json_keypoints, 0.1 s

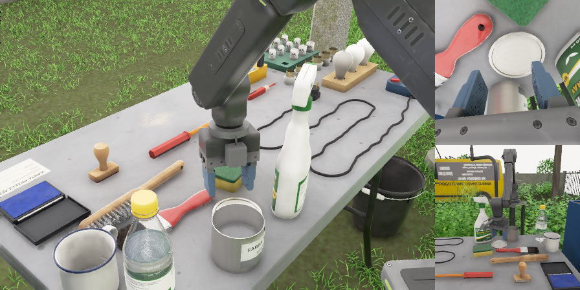R 391 234 66, -10 -2 -99, 21 -98 0, 60. Camera -252 322 544, 85 -9 -52, -9 -100 3
{"arm": {"points": [403.4, 236.8, 185.2, 383.2, 273.1, 65.7, 399.6, 194.8, 65.9]}}

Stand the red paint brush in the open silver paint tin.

{"arm": {"points": [409.1, 241.5, 190.6, 390.6, 280.4, 71.7, 394.6, 200.5, 71.9]}}
